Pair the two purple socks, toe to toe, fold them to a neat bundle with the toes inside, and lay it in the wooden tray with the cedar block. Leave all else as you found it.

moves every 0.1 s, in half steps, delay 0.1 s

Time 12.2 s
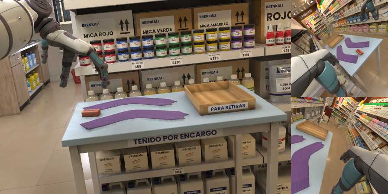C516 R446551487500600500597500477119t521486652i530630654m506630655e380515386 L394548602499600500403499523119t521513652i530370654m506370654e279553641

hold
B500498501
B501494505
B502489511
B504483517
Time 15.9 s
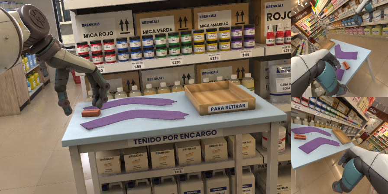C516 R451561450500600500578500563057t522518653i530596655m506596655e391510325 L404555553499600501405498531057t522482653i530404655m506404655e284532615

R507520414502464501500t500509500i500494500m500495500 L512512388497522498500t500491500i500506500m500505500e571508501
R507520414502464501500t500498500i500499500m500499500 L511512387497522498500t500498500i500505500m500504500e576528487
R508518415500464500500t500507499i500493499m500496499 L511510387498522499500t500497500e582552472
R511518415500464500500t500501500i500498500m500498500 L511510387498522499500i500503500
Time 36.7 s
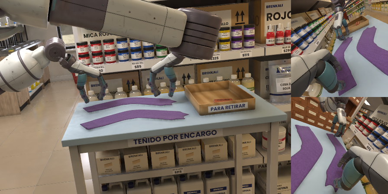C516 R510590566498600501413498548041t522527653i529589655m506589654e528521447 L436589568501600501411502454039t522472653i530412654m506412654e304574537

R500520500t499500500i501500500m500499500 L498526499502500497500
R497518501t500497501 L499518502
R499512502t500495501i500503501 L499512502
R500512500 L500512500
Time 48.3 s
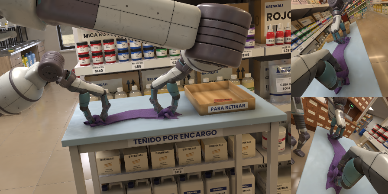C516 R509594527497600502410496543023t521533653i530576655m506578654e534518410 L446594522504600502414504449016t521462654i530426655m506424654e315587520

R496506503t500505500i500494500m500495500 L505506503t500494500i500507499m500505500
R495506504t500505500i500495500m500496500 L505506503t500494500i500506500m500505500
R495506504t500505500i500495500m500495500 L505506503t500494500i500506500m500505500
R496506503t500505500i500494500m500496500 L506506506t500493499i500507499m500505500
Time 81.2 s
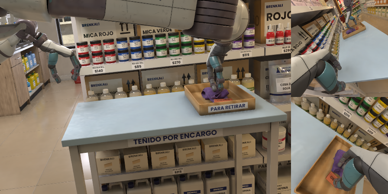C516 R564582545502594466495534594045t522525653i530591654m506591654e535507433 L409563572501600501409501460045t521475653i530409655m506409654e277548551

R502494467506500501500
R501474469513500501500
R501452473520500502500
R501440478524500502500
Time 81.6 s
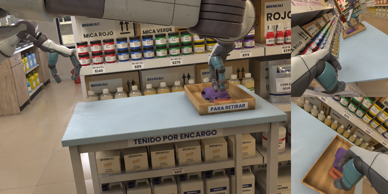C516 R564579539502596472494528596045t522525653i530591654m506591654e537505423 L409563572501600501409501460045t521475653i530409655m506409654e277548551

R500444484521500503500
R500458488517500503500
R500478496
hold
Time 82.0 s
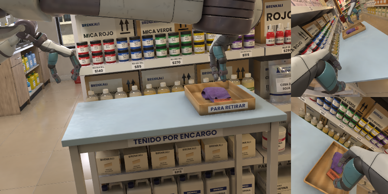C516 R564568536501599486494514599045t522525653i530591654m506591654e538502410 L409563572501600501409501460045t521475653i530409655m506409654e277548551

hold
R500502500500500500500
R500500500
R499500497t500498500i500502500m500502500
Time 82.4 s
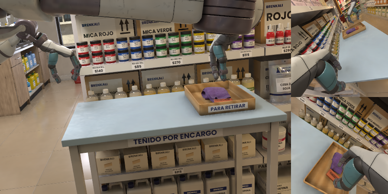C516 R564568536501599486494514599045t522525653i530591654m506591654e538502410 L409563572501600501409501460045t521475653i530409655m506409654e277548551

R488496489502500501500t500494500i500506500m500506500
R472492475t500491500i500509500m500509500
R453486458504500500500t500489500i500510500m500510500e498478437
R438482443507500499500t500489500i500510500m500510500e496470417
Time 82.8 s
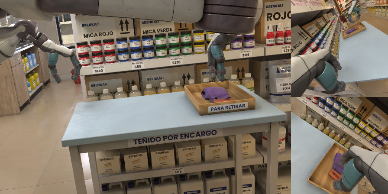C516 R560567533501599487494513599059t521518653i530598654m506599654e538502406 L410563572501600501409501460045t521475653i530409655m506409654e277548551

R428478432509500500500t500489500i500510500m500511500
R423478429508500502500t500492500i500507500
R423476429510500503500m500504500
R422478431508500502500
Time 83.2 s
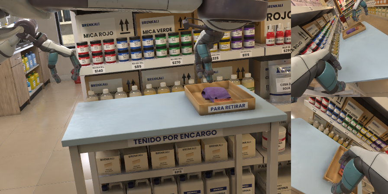C516 R545563519502600493494507600083t521506653i530610654m506610654e537495388 L409563572501600501409501460045t521475653i530409655m506409654e277548551

R425480433507500504500
R429482438507500504500
R446484449505500503500
R462490465503500502500
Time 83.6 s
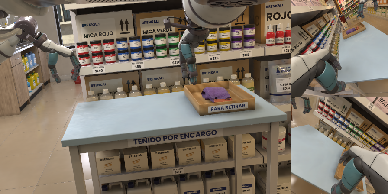C516 R529558505501600500494500600084t521505653i530610654m506611654e531486367 L409563572501600501409501460045t521475653i530409655m506409654e277548551

R483496486
R496500495
hold
hold
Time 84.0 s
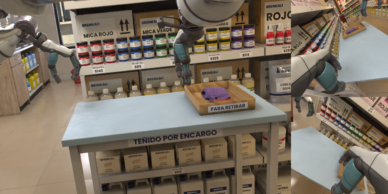C516 R527557503500600500494500600084t521505653i530610654m506611654e530485364 L409563572501600501409501460045t521475653i530409655m506409654e277548551

hold
hold
hold
hold
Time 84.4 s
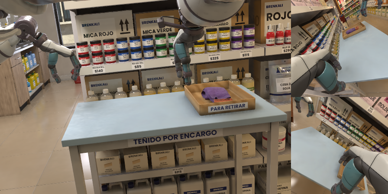C516 R527557502500600500494500600084t521505653i530610654m506611654e530485364 L409563572501600501409501460045t521475653i530409655m506409654e277548551

hold
hold
hold
hold
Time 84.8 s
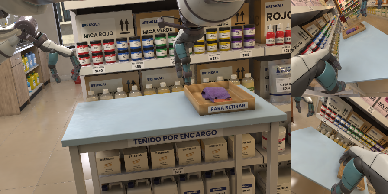C516 R527557502500600500494500600084t521505653i530610654m506611654e530485364 L409563572501600501409501460045t521475653i530409655m506409654e277548551

hold
hold
hold
hold
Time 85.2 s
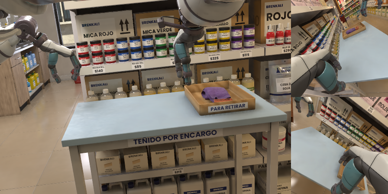C516 R527557502500600500494500600084t521505653i530610654m506611654e530485364 L409563572501600501409501460045t521475653i530409655m506409654e277548551

done
